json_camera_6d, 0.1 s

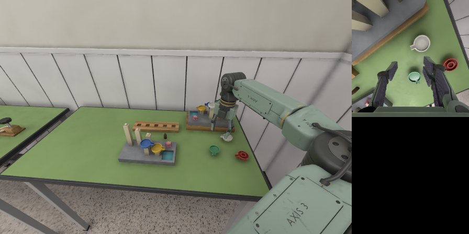R 215 64 669, -1 81 59, 78 37 -50, 62. Base. Camera 530, 0 -81 -59
{"arm": {"position": [0.215, 0.064, 0.669], "rotation": [0.621, -0.459, 0.635, 0.783, 0.373, -0.497], "gripper": 0.062}, "base": [0.000, 0.000, 0.000]}

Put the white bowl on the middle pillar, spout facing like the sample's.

{"arm": {"position": [0.240, 0.068, 0.680], "rotation": [0.818, -0.342, 0.463, 0.575, 0.483, -0.660], "gripper": 0.062}, "base": [0.000, 0.000, 0.000]}
